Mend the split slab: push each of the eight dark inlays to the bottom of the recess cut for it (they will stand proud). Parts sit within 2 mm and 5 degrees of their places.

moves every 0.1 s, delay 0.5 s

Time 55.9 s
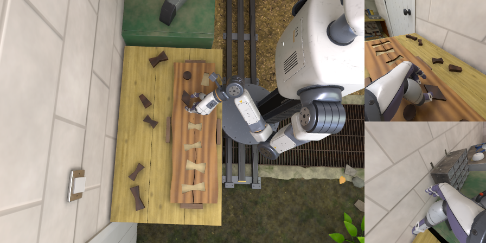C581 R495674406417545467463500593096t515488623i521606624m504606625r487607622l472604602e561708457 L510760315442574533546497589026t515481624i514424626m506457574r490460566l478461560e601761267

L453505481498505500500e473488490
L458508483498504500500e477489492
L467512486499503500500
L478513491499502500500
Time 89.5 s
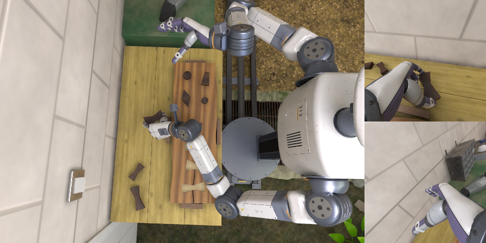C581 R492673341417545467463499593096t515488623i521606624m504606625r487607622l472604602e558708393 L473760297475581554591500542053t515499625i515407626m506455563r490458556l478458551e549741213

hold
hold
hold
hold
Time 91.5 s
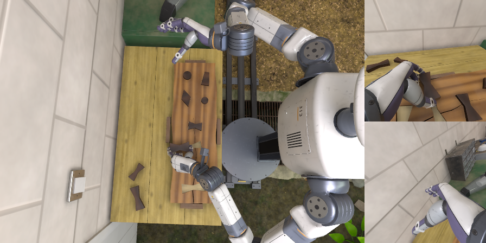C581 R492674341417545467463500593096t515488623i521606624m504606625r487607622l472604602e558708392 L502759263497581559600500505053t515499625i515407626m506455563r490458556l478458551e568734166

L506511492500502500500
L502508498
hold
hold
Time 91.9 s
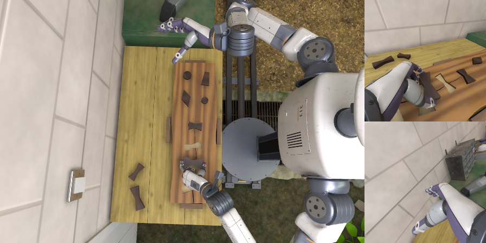C581 R492674341417545467463499593096t515488623i521606624m504606625r487607622l472604602e558708392 L515760247508581558599500486053t515499625i515407626m506455563r490458556l478458551e580718147

hold
L499500501
L499501501500500499500
hold
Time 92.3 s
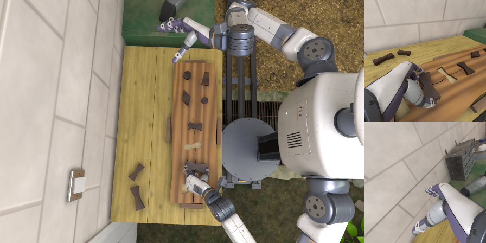C581 R492674341417545467463500593096t515488623i521606624m504606625r487607622l472604602e558708392 L518763244510581558599500483053t515499625i515407626m506455563r490458556l478458551e584713144

L499502500
L500504500e498499500
L500505500
L500507499
L500510498
L500514498
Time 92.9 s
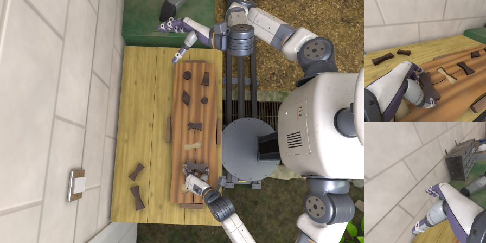C581 R492674341417545467463500593096t515488623i521606624m504606625r487607622l472604602e558708392 L517763244510581558599499483053t515499625i515407626m506455563r490458556l478458551e583713144

L500516498
hold
L501513499
hold
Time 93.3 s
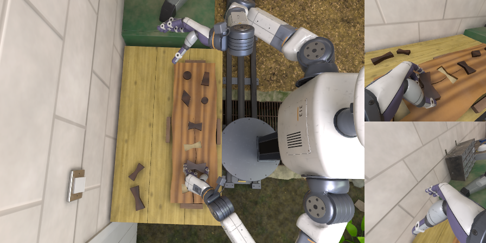C581 R492674341417545467463499593096t515488623i521606624m504606625r487607622l472604602e558708392 L517765244510581558599500483053t515499625i515408626m506455563r490458556l478458551e583713144

hold
L500507500499500499500t499467498i500532497
L500502500500500500500t500489501i500511501
L500500500t500501500i500499500
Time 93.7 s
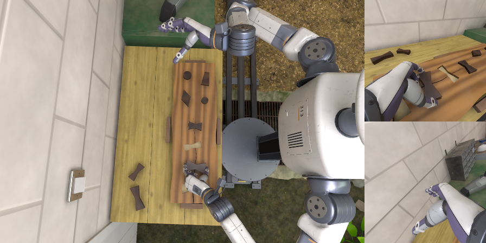C581 R493673341417545467463499593096t515488623i521606624m504606625r487607622l472604602e558708392 L517766244510580559598501483054t519500625i517408626m506455563r490458556l478458551e583713144

L500498500t500503500i500497500
L500491501499500498500t500504500i500495500
L501484501499500496500t498505500i499494500m500501505r500500503l500501504
L501485500t497503500i498496500m500502507r500501504l500501503
L501491499500500498500m500501508r500502507l501502506
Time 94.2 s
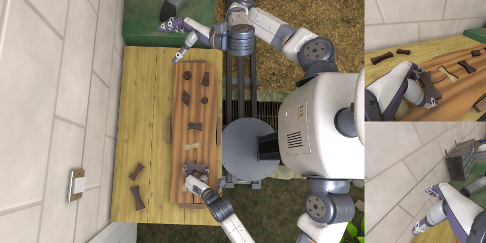C581 R493674341417545467463500593096t515488623i521606624m504606625r487607622l472604602e558708392 L517766244510580559598501482055t519501625i517407626m506455563r490458556l478458551e583713144

L501496500500500499500i499500500m500500506r500501504l500501503
Lt499500500m500500504r500499503l500500503
Lm500500503r500500502l500500502
Lr500500502
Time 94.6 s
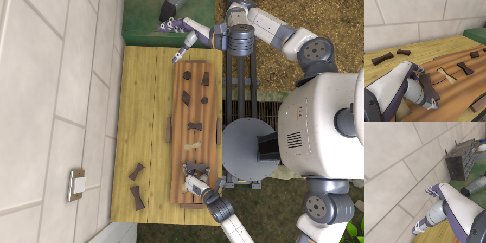C581 R492674341417545467463499593096t515488623i521606624m504606625r487607622l472604602e558708392 L517762244512580558598497482064t518507625i517400626m506456565r490458558l478459553e582712144

hold
L501500499t500490500i500510500r500501502l501501502
L502499499500500499500t500489500
L503499499t500491499i500509499
L504499500500500499500t500492499i500509499
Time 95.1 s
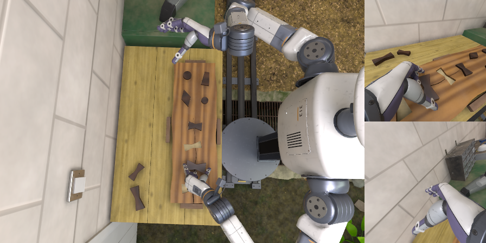C581 R492674341417545467463500593096t515488623i521606624m504606625r487607622l472604602e558708392 L518760244513580558598496483064t515507625i515400625m506457574r490459564l478460558e582711143

L504500500t500489500i500511500
L503500500500500499500t500488500i500513500
L503500499t500489500i500512500
L504500499t500491500i500505500
L504500500500500499500t500502500
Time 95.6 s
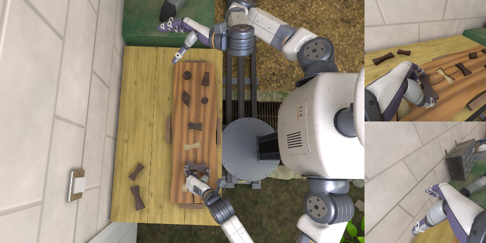C581 R492674341417545467463499593096t515488623i521606624m504606625r487607622l472604602e558708392 L518760244514580558598496483048t515497625i515410626m506457574r490460566l479461560e582710143

L504500500t500493499i500510498m500500499r500500499l500499499
L503500500t500497500i500502500m500500501r500499500l500499500
L504500499t501487498i501511498m500500499r500500499l500500499
L503500499499500499500t500501500i500498501m500500501r500500501l501500500
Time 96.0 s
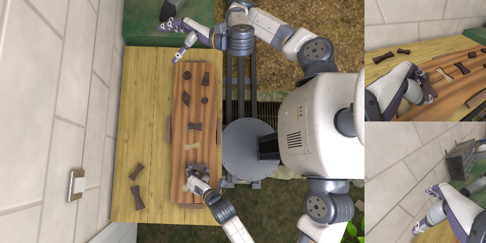C581 R492674341417545467463500593096t515488623i521606624m504606625r487607622l472604602e558708392 L520760243515580558598495483028t515484624i515425625m506457574r490460566l479461560e583709142

L504500499t499502501i499497501
L503500500t499504501
L504500499
L503500499500500499500
